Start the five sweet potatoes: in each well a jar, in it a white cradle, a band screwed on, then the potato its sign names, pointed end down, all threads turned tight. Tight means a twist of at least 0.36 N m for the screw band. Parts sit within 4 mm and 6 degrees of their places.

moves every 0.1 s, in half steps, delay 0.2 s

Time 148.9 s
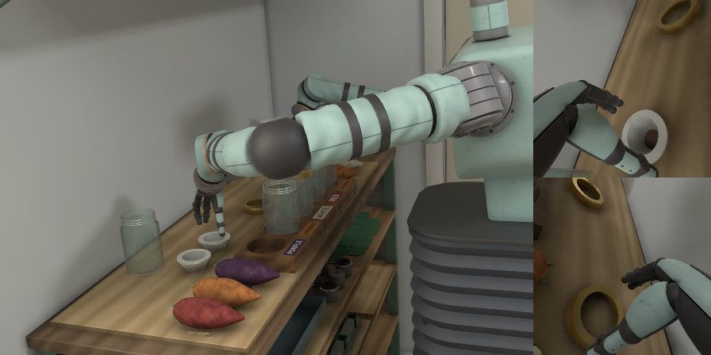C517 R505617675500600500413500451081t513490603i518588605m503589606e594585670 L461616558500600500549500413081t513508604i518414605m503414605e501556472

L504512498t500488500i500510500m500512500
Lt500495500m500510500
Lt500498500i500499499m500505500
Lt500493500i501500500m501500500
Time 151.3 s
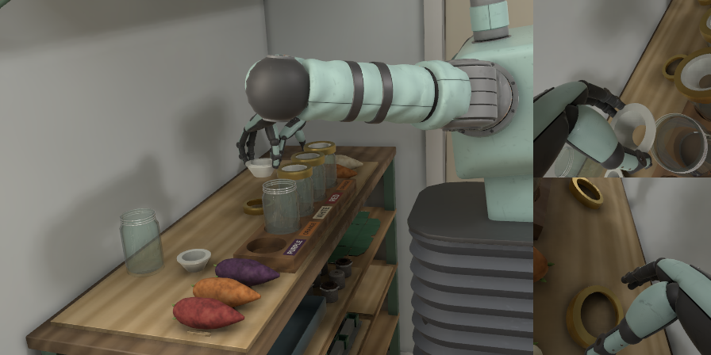C517 R505617675500600500413500451081t513490603i518588605m503589606e593585670 L494585562499600500574501432060t513496604i518423606m503423605e502533472

Lt501481498i499511500
L501498497t501481499m501508500
hold
Lt500482499i499510500
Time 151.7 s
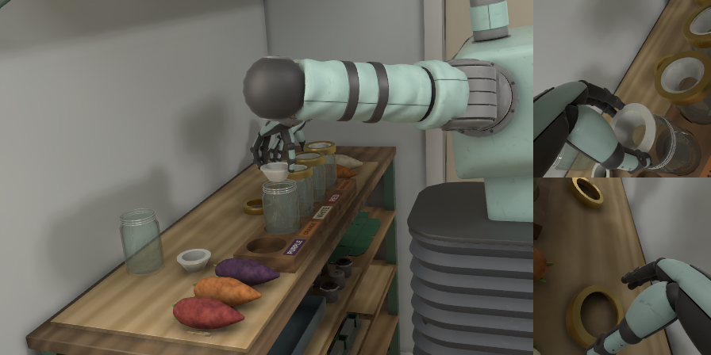C517 R505617675500600500413500451081t513490603i518588605m503589606e593585670 L497587563500600500576500435060t513496604i518423606m503423605e501533474

Lt500483499m501507499
Lt500482499
hold
hold
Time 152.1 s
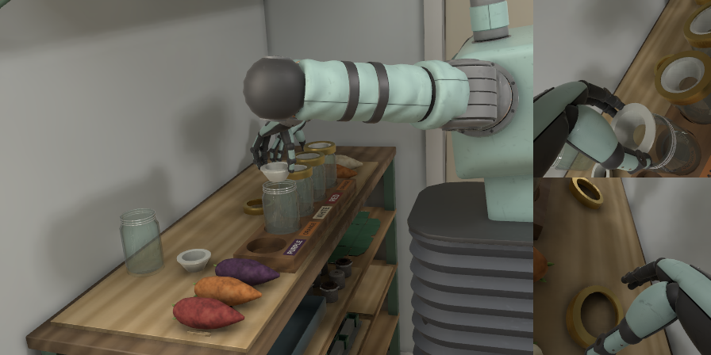C517 R505617675500600500413500451081t513490603i518588605m503589606e593585670 L497587562500600500576500435061t513496604i518423605m503423605e501533474

hold
hold
hold
Lt501481499
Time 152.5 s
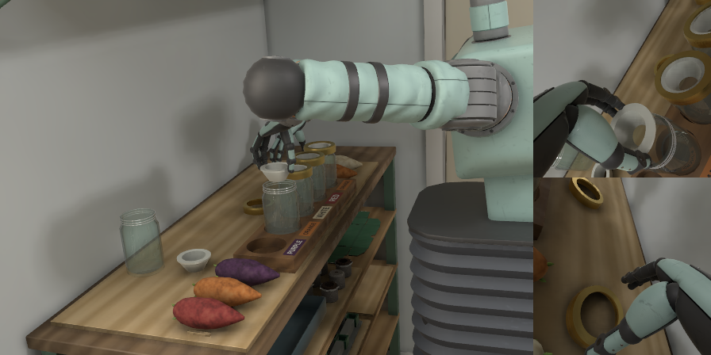C517 R505617675500600500413500451081t513490603i518588605m503589606e593585670 L497587562500600500576500435061t513496604i518423605m503423605e501533474

hold
hold
R501508497 L505510497e499502507
R502520499 L507522496i500511501m500508500
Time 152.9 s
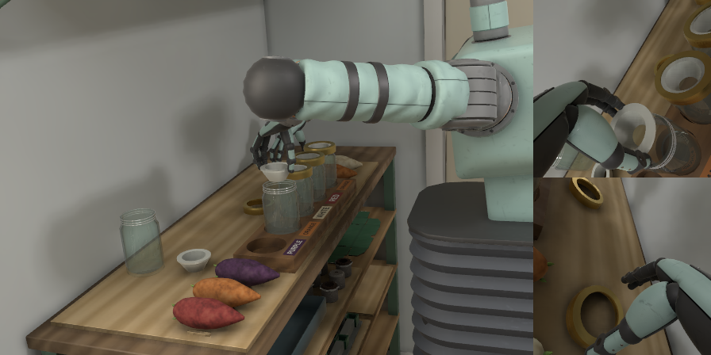C517 R505617675500600500413500451081t513490603i518588605m503589606e593585670 L497587562500600500576500435061t513496604i518423605m503423605e501533474

R502528499 L505528497
R501530497t500507502i500497501m500497500 L502530499t501481499
R501522497t500509501i500492500m500492499 L501524497t501480498i499512500
R502512499i500491501m500489500 L501516497t501485499i499509500m501506499
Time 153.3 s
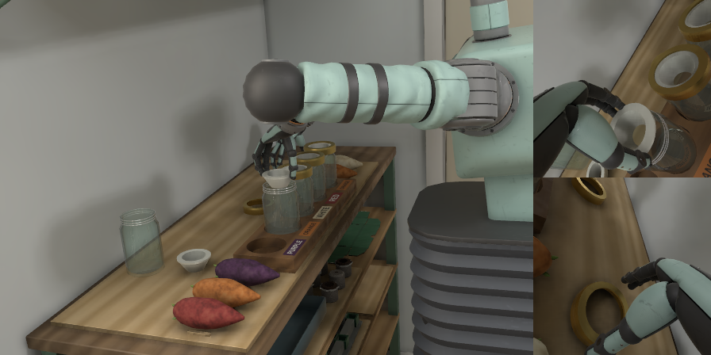C517 R505622675500600500413500451081t513490603i518588605m503589606e593587668 L498593562500600500576500434060t513496605i518423606m503423605e500536474

Ri500497500m500495500 Lt500495500i500503500m500502500
Rt500501500i500502500 L504498498t500501500i500499500m500499500
Rt500509502i500496501m500499500 Lt500501500i500499500m500499500
Rt500517502i499489501m500495500 L502494499t500502500i500498500m500498500
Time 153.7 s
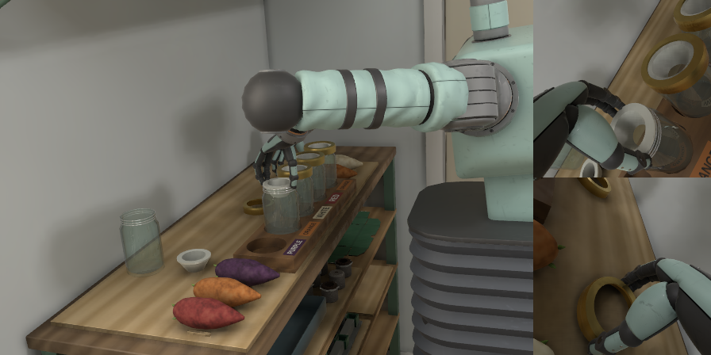C517 R505625675500600500413500451074t513496604i518582605m503582605e593588668 L498596562500600500576500435062t513496604i518422605m503422605e500538474

Rt501522501i499485501m500493500 L501482497t500502500i500498500m500498500
R501494497m500492500 L500472496502500499500t500502500m500498500
R501480497 L495478491508500493500t500509500i500496500m500493500
R502460499500498500500 L491488487514500488500t500511499i500495500m500490500
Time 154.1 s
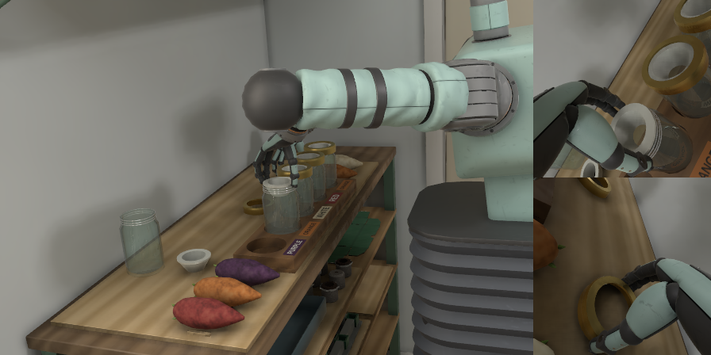C517 R505625675500600500413500451071t512498605i518581605m503581605e593588668 L498594562500600500576500435067t512499604i518419605m503420605e501536474

R503436496500488500500 L484496479522500481500i500495500
R502416495500474500500 L481500474526500477500i500495499
R501406488500466500500 L480502472528500476500
R499406482500462500500 L481506474530500475500
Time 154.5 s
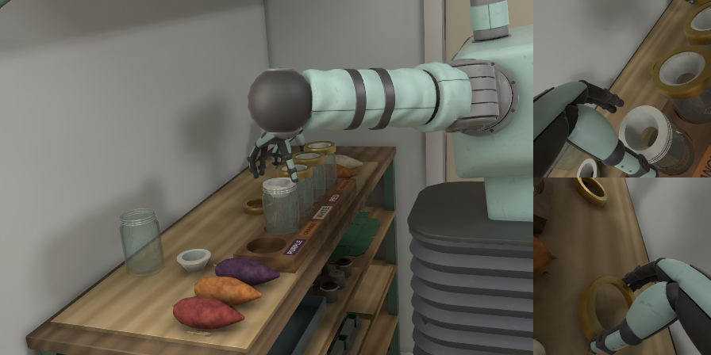C517 R505615675500600500416500445071t513498605i518581605m503581605e591582670 L495592560511599513576500434081t512509604i518413605m503411605e505539462

R500414466498462501500e462460500 L483512477530500475500
R499424448498462501500 L485518481530500475500
R496440429500462500500 L487522484530500475500
R496458416500462500500 L491524487530500475500
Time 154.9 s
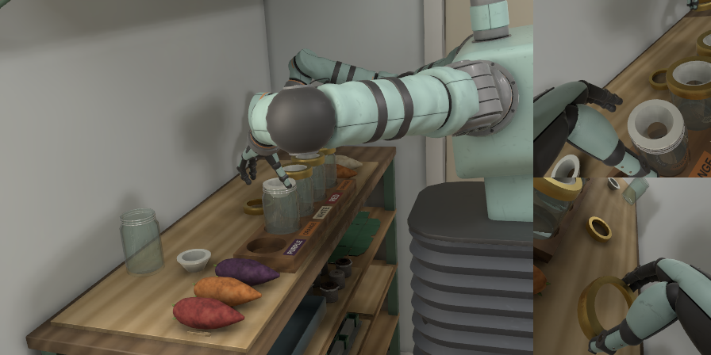C517 R505596669500600500435500424071t513498605i518581605m503581605e584572671 L491594555530590533575499434081t512510603i518411604m503410605e511543452

R496476409499462498500 L494526489528498476500
R496486404499462498500 L497528495529498478500
R496492404500462500500 L501530497531500477500
R496494404498462501500 L502530499530500475500
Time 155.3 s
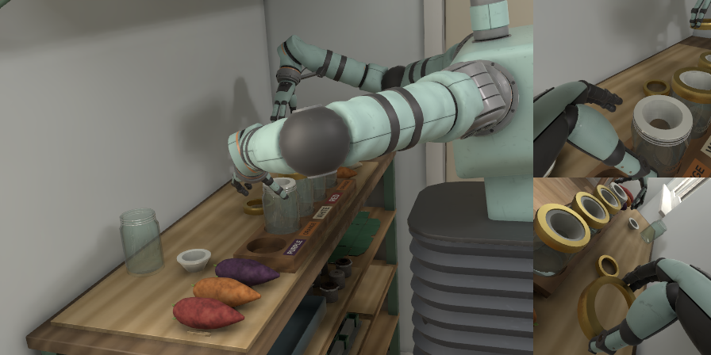C517 R503588651500600500460500408071t513498605i518581605m503581605e577570668 L490599553545573551576499435081t512510603i518411604m503410605e513552448

R496494404497462499500 L503528501528500476500
R495492407499462498500t500521501i500487501m501493500e449502460 L505526502527500479500
R495492407500462500500 L509522504521500484500
R495492407498462501500 L512516509515500490500
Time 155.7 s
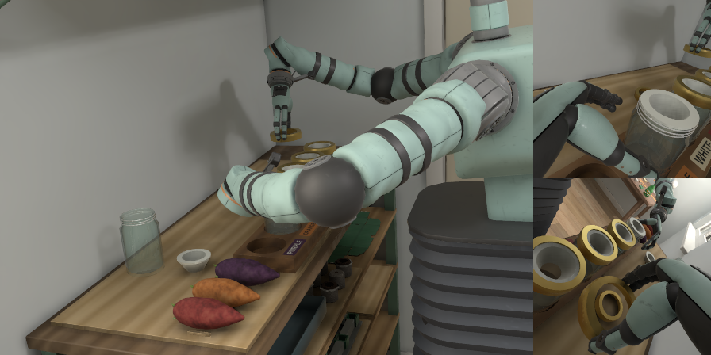C517 R502587630500600500488500401071t513498605i518581605m503581605e567570662 L490606554557551565576500435081t512510603i518411604m503410605e518571447

R497492406498462501500 L520514521
R498494408500464500500 L529516532t500494501i499503501m501503500
R496494409500464500500 L531516533500500500500t500492501i499505501m501505500
R495494407498462501500 L526512527t500492501
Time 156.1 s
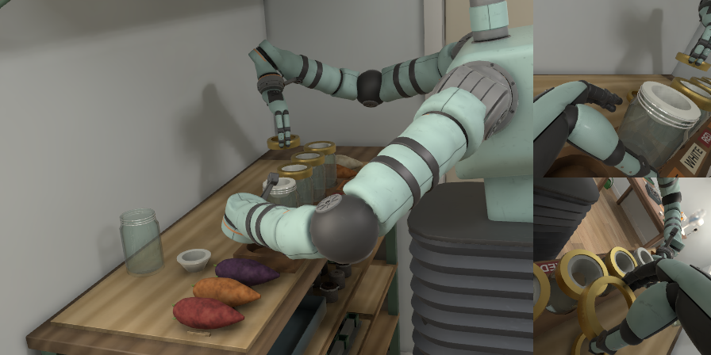C517 R500586609500600500517500401071t512498605i518581605m504581605e556568651 L493610557560541569576500435081t512510603i518411604m503410605e520579450

R497492406498462501500 L515506515t500495500i500505500m500505500
R497492406500462500500e456486419 L507500505t500501500i500502500m500505500
R495494407500462500500 Lt500501500i500499500m500505500
R495498407498464501500 Lt500496501i500503501m500501500
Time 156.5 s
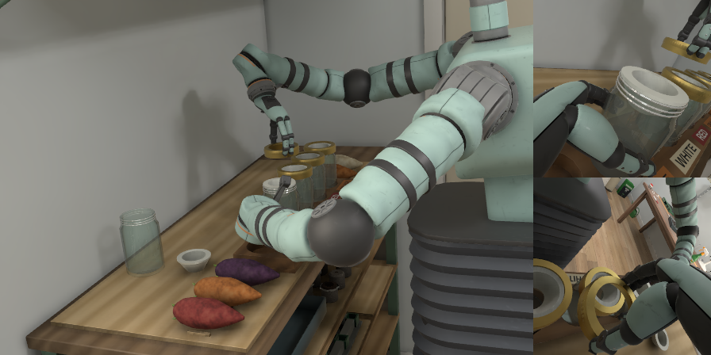C517 R499585589500600500545500411071t512498605i518581605m504581605e546564636 L497613562560540569576500435074t513502604i518416605m504416605e519580451

R498502412498464501500e470468416 Lt500487501i500508501m500502500
R500506420498466501500e478468417 L503496501t500480500i500514501m500505500
R499512444499476503500 Lt500478500i500514501m500507500
R501516468501484502500 Lm500508500
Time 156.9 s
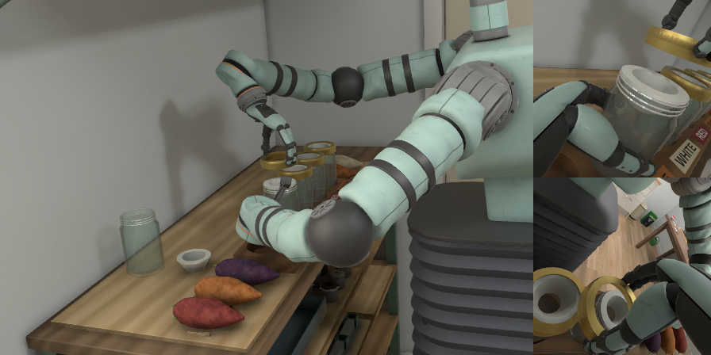C517 R497586568501600500568500427071t512498605i518581605m504581605e539558617 L497613562560541569576500435072t513502605i518417605m504417605e519580451

R503512489 Lt501479500i500514501
R504502500498498501500
hold
hold
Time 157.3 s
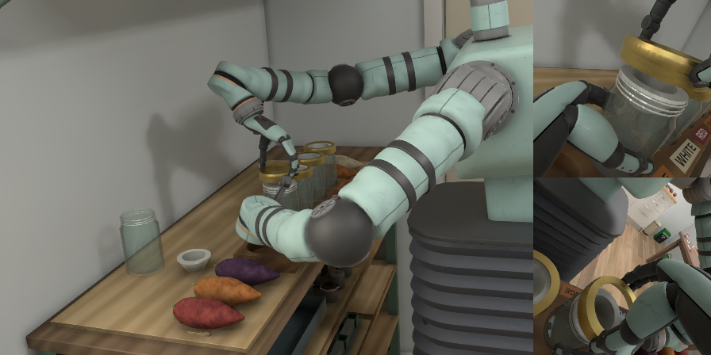C517 R497589562500600500575500434071t512498605i518581605m504581605e539558611 L497613562560541569576500435070t513501605i518418605m504418605e519580452

hold
Rt502521501i499487501m500493500
R504496503
R505496504 L504496503
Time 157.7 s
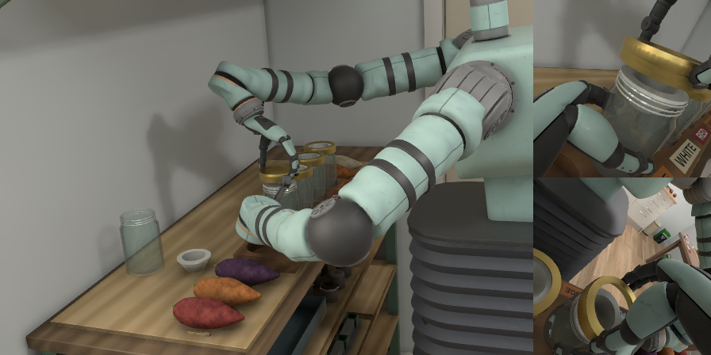C517 R497589562500600500576500434071t512498605i518581605m504581605e539558611 L497613562560541569576500435070t513501605i518418605m504418605e519580451

hold
hold
hold
hold
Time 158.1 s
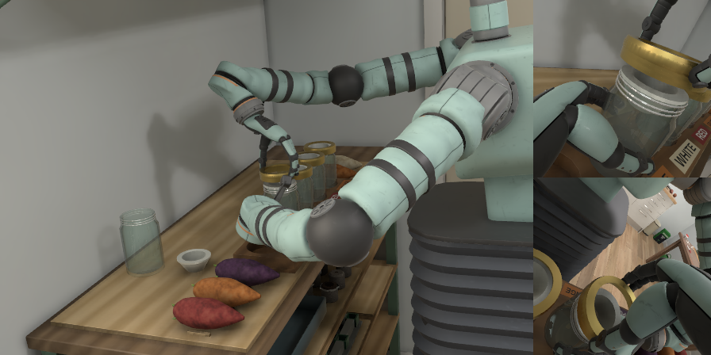C517 R497589562500600500576500434071t513498605i518581605m503581605e539558612 L497613562560541569576500435070t513501605i518418605m504418605e519580452

hold
hold
hold
hold
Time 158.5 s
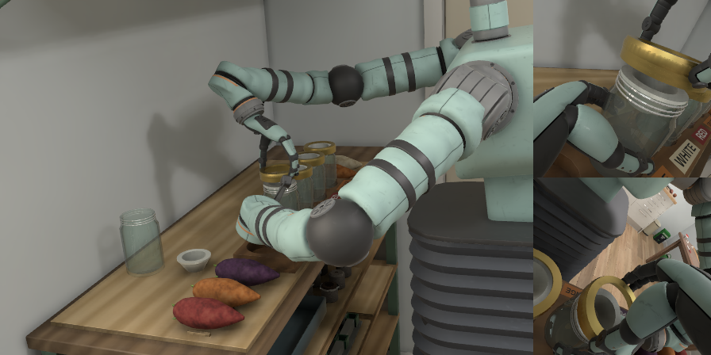C517 R497589562500600500575500434071t513498605i518581605m503581605e539558612 L497613562560541569576500435070t513501605i518418605m504418605e519580452

hold
hold
hold
hold
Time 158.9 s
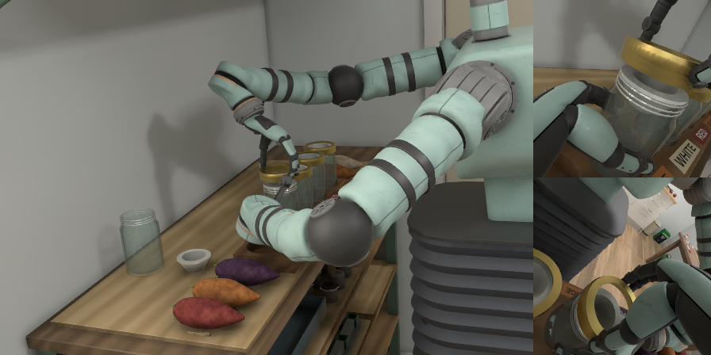C517 R497589562500600500575500434071t513498605i518581605m503581605e539558612 L497613562560541569576500435070t513501605i518418605m504418605e519580452

hold
hold
hold
hold
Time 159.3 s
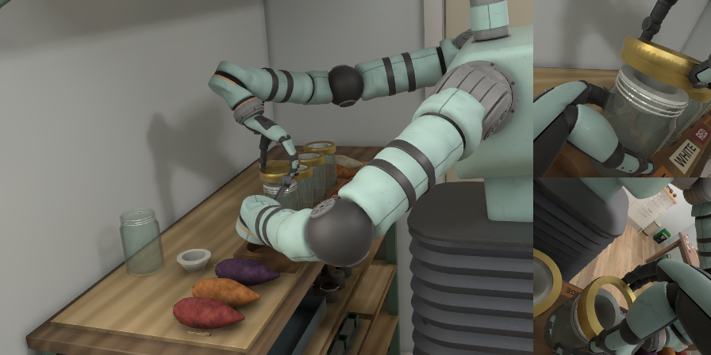C517 R497589562500600500575500434071t513498605i518581605m503581605e539558612 L497613562560541569576500435070t513501605i518418605m504418605e519580452

Rt500520501
hold
hold
hold
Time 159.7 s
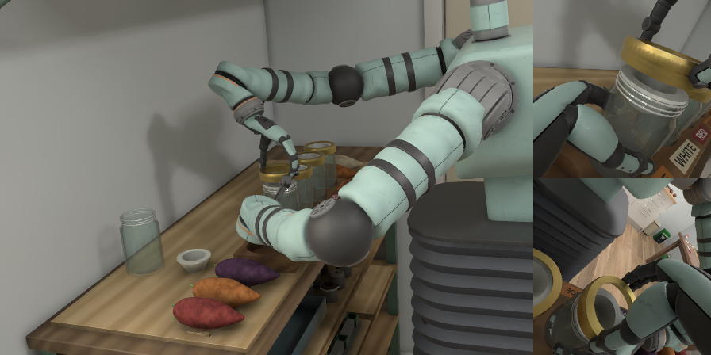C517 R497589562500600500575500434071t513498605i518581605m503581605e539558612 L497613562560541569576500435070t513501605i518418605m504418605e519580452

hold
Lt502479500i499514502
hold
hold
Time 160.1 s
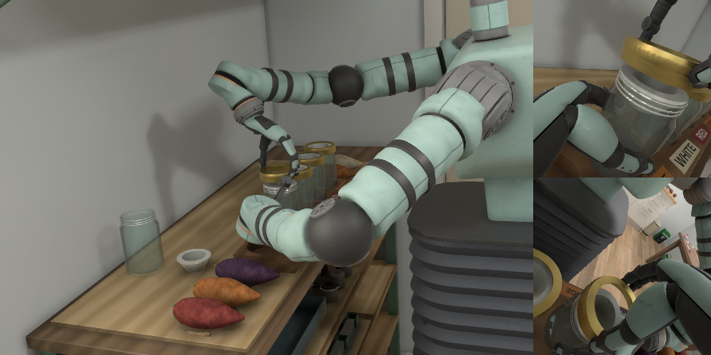C517 R497589562500600500575500434071t513498605i518581605m503581605e539558612 L497613562560541569576500435070t513501605i518418605m504418605e519580452

hold
hold
hold
hold
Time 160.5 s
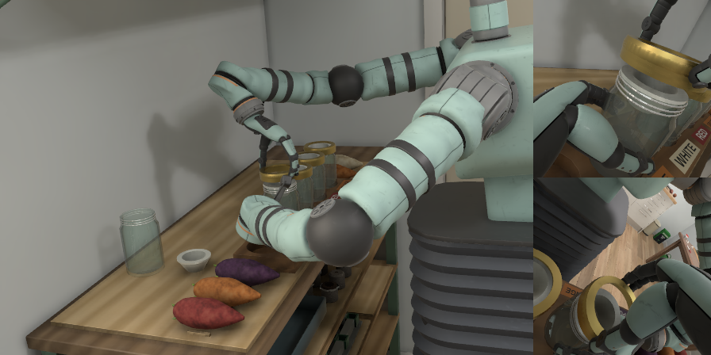C517 R497589562500600500575500434071t513498605i518581605m503581605e539558612 L497613562560541569576500435070t513501605i517418605m504418605e519580452

hold
hold
hold
hold
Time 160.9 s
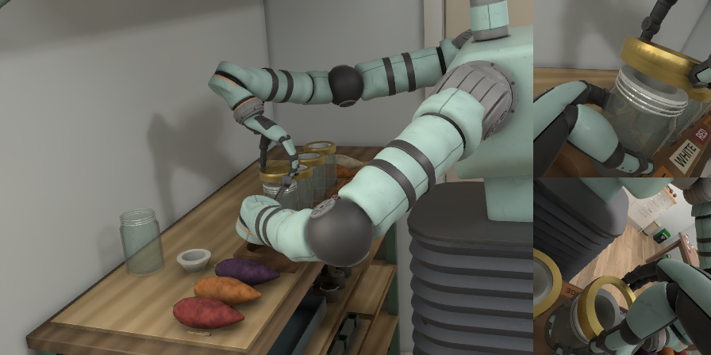C517 R497589562500600500575500434071t513498605i518581605m503581605e539558612 L497613562560541569576500435070t513501605i517418605m504418605e519580452

hold
hold
hold
hold
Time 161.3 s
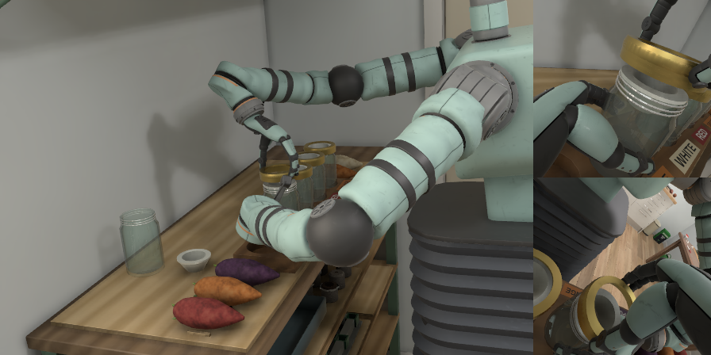C517 R497589562500600500575500434071t513498605i518581605m503581605e539558612 L497613562560541569576500435070t513501605i517418605m504418605e519580452

hold
R504504503
R505512504
R505516504
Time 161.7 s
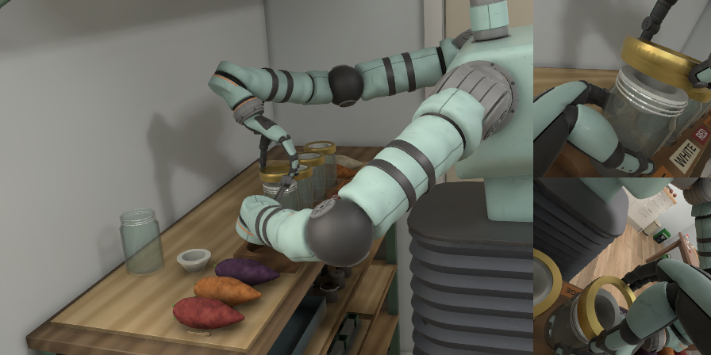C517 R497589562500600500575500434071t513498605i518581605m503581605e539559612 L497613562560541569576500435070t513501605i517418605m504418605e519580452

R502518504
R504514503
R504508503501508502500
R504504503501546502500
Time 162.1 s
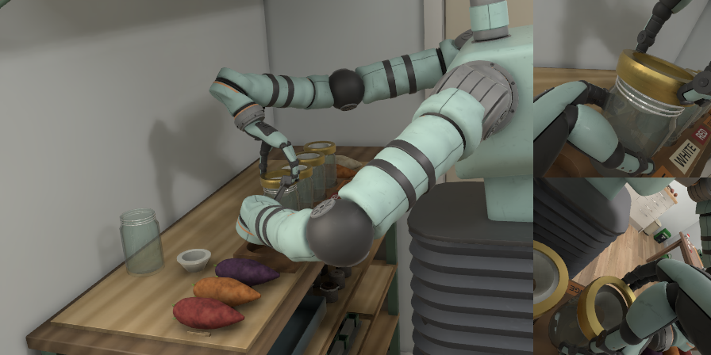C517 R497594563500600500575499434071t513498605i518581605m503581605e539561612 L497613562560541569576500435070t513501605i517418605m504418605e519580452

R504500503500588500500
R503498505500606500500
R502500504500610500500e538556570
R504500503498612501500t502519501
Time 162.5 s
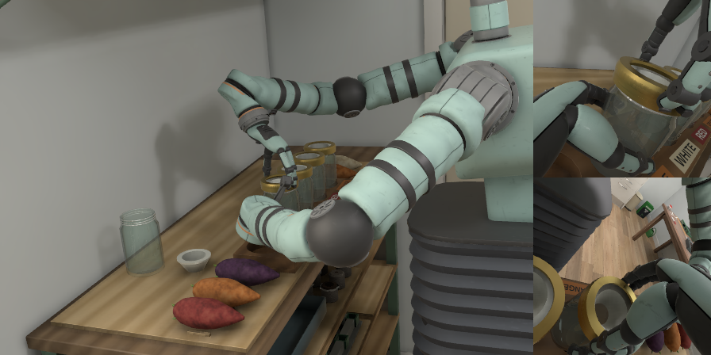C517 R497595563500600501540501408071t512498605i518581605m503581605e544570625 L497613562560541569576500434070t513501605i517418605m504418605e519580452

R503500501498612501500e535532552
R504500503498612501500
R504500503500612500500e512504523
R503500501500610500500
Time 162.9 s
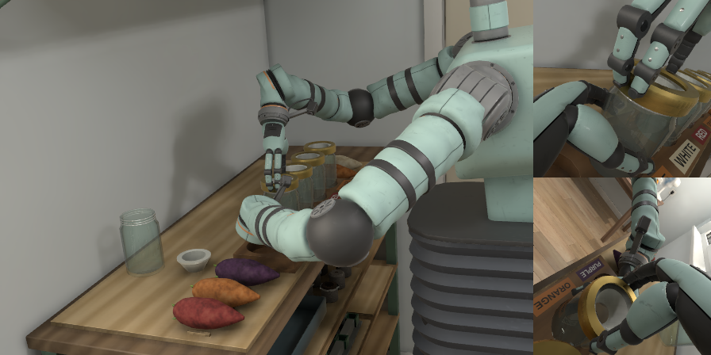C517 R497595563500600501459501409071t512498605i518581605m504581605e551577636 L497613562560541569575500434070t513501605i517418605m504418605e519580452

R503500501498610501500
R504500503498612501500e476478468
R503500501500612500500
R503500501503612501500
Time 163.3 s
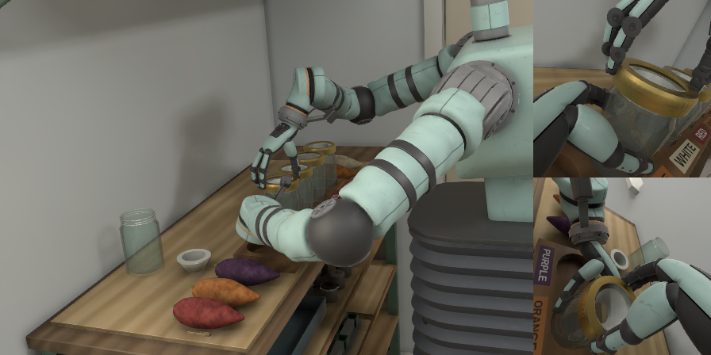C517 R497595563501600500405501469071t512498605i518581605m504581605e548573634 L497613562560541569575500434070t513501605i517418605m504418605e519580452

R503498501503604501500t501514501i499490501m500495500
R503496501501564502500t500505501i500497501m500498500
R501494502501518502500t500499500i500501500m500501500
R502486504501486502500i500502500m500502500
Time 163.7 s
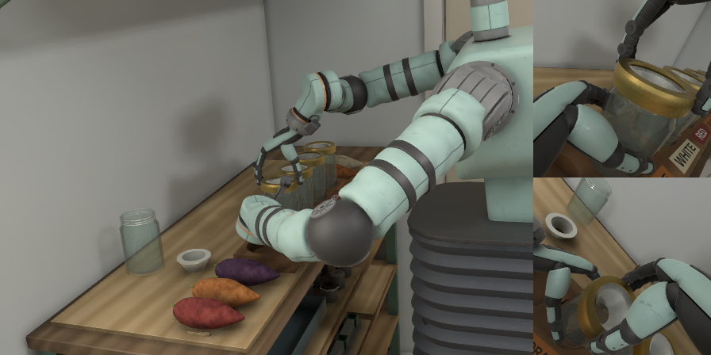C517 R497595563500600500410500544072t512497605i518581605m503581605e541562623 L497613562560541569575500434070t513501605i517418605m504418605e519580452

R504480503500466500500t501499500i500502500m500503500e512530514
R505486502500438500500t500499500i500503500m500503500
R504494500500414500500t500495499i500505499m500506500
R503498501500404500500
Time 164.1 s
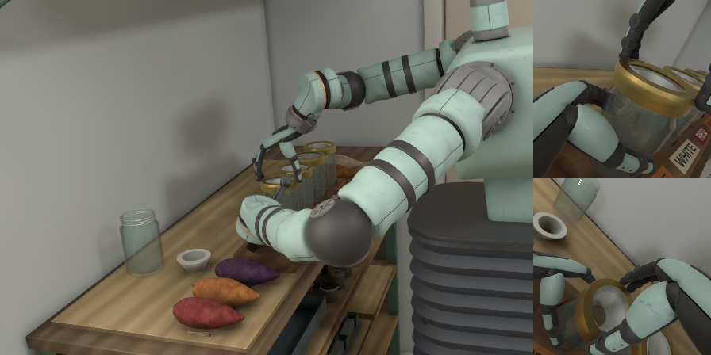C517 R497593563500600500405500530076t512495604i518584605m503583605e544568626 L497613562560541569576500434070t513501605i517418605m504418605e519580452

R501496502500400500500m500504500
R504496503498398501500
R504498503498400501500t501499500i499501500e517524516
R503498501498400501500
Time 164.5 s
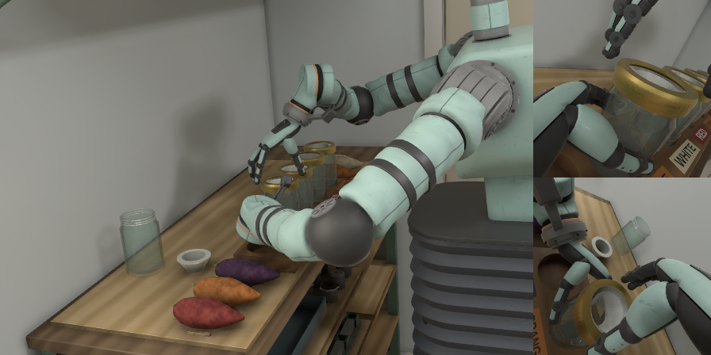C517 R497593563501600501409501459081t512491604i518588605m503589605e550576635 L497613562560541569576500435070t513501605i517418605m504418605e519580452

R503496501500400500500e494502485
R503496501500400500500
R503498501498400501500
R503496501498400501500
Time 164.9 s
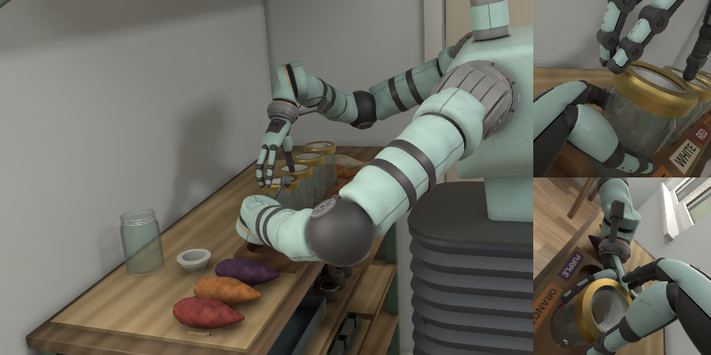C517 R497593563500600501462501407081t513490603i518589604m503589605e549577633 L497613562560541569576500435070t513501605i517418605m504418605e519580452

R503496501500400500500e465460439 Lt501480500
R503498501500400500500
R503500501501406502500t500503501i500498501m500497500
R504506500501428502500t500508501i500492501m500491500
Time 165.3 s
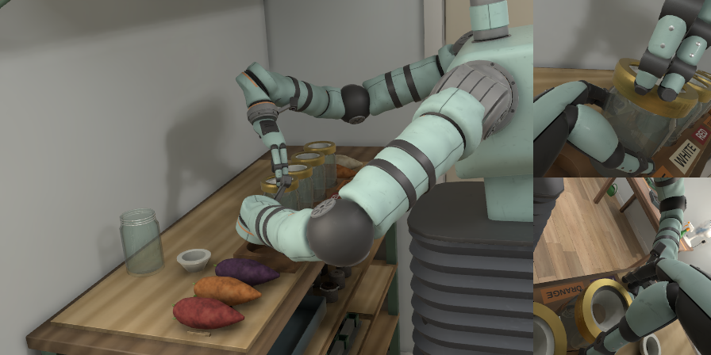C517 R497593563501600500537500407081t513490603i518589604m503589605e542568621 L497613562560541569576500435071t513501605i517418605m504418605e519580451

R504512500500456500500t500507501i500493501m500499500
R504508503500480500500t500507502i500496501m500497500
R504502503501494502500t500511502i500493502m500496500
R504498503t500518502i500488502m500492500
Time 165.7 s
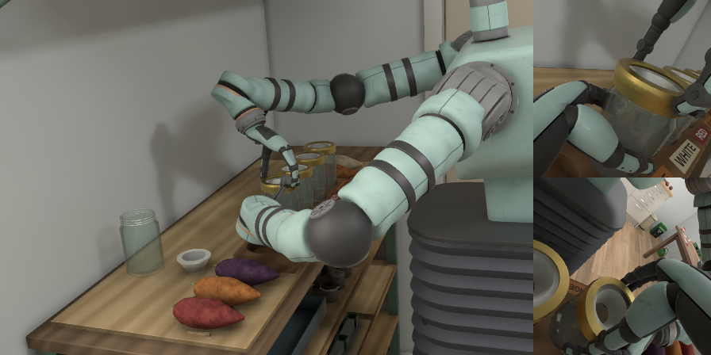C517 R497595562501600499575499434076t513496605i517583605m503585605e539563612 L497613562560541569576500435071t513501605i517418605m504418605e519580452

Ri500487502
hold
R504498503500504500500
R504498503500538500500
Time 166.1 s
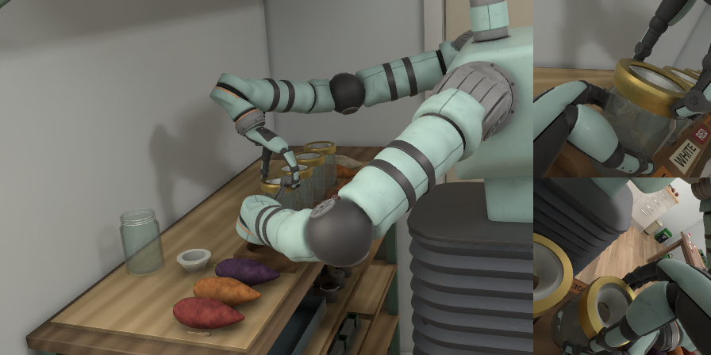C517 R497595563500600500576500435072t513498605i517583606m503583605e539563612 L497613562560541569576500435071t513501605i517418605m504418605e519580451

R504500503500582500500
R504500503500604500500e535566574
R504500503500610500500
R503500501500612500500
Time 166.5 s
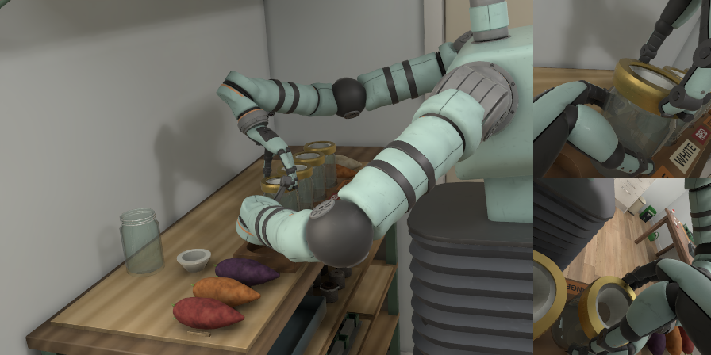C517 R497596563500600501544500410072t512498605i518583606m504583605e544572623 L497613562560541569576500434071t513501605i517418605m504418605e519580452

R503500501500612500500e537538551
R503500501499612503500t503516501
R503500501501610502500e515512524
R503500501500610500500
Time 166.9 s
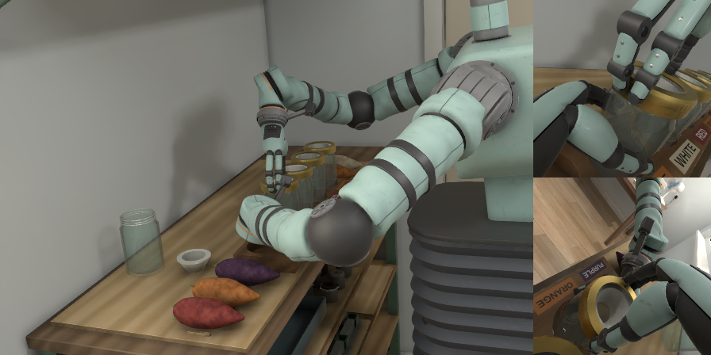C517 R497596563501600501462501407072t512498605i518583606m503583605e551579635 L497613562560541569576500434070t512501605i517418605m503418605e519580452

R503500501500612500500e490490490
R503500501500612500500
R503498501501612502500
R503498501501612502500
